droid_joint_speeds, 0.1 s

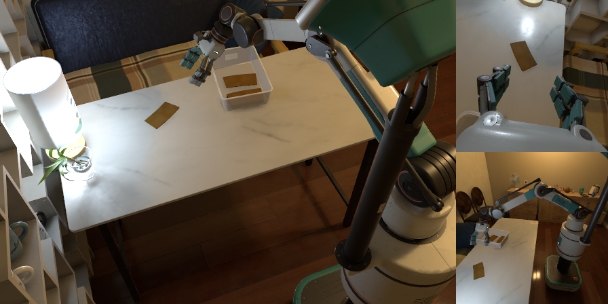R joints -15 64 117 41 81 101, 823 375 874, -1 67 -74, 100 1 -1, 92. Torso joints 52. Camera -417 652 1926, 61 -20 -77, -34 -94 -3

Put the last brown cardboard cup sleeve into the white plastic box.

[-0.24, 0.37, 0.00, 0.06, 0.04, -0.07, 0.23, 0.000]
